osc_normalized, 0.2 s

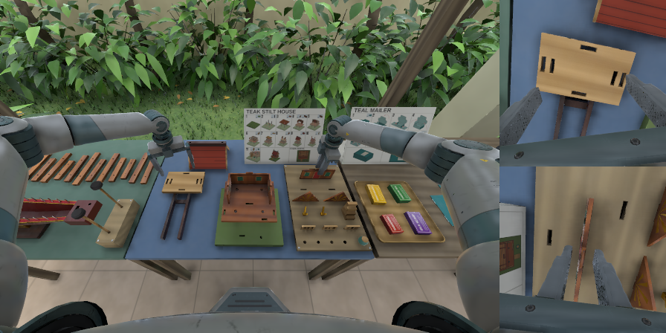R 691 -341 860, 0 0 -100, -100 0 0, 32. L 660 331 901, 0 0 -100, 34 -94 0, 128. Base. Head 0 50. Camera 134 0 1550, 64 0 -77, 0 -100 0

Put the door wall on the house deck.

[0.002, 0.003, -0.066, 0.000, 0.000, 0.000, 0.50, 0.000, 0.000, 0.000, 0.000, 0.000, 0.000, -1.00, 0.000, 0.000, 0.000, 0.000, 0.000]
